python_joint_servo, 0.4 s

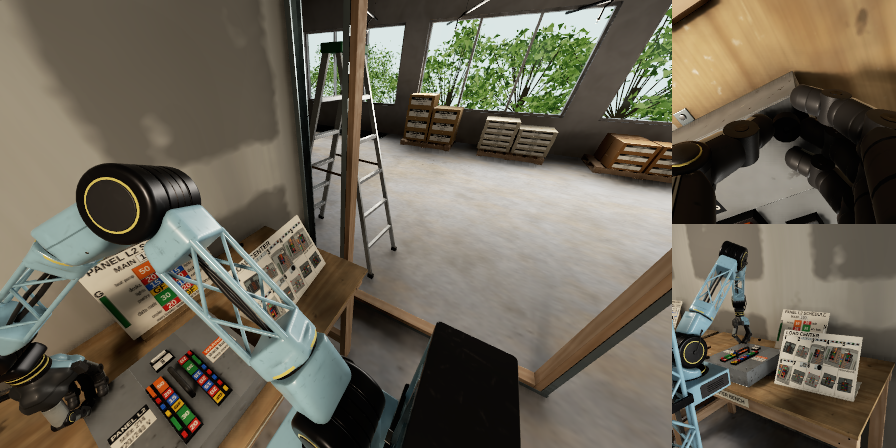R joints 0 40 36 101 -30 50 79, 666 295 114, -1 0 -100, 87 -49 0, 20, tips 0 -20 176, 30 14 176, 0 23 179, -30 13 176. Torso joints 526. Base. Camera -13 128 836, 44 -70 -56, -84 -54 0
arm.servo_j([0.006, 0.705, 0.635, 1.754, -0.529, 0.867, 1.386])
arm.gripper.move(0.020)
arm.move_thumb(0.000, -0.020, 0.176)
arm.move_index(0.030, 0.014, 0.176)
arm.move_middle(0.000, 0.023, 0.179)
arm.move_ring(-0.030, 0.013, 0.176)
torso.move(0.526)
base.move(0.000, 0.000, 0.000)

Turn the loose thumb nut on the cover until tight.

arm.servo_j([-0.135, 0.655, 0.433, 1.750, -0.359, 0.822, 2.050])
arm.gripper.move(0.005)
arm.move_thumb(0.000, -0.009, 0.172)
arm.move_index(0.030, 0.012, 0.175)
arm.move_middle(0.000, 0.011, 0.175)
arm.move_ring(-0.030, 0.012, 0.176)
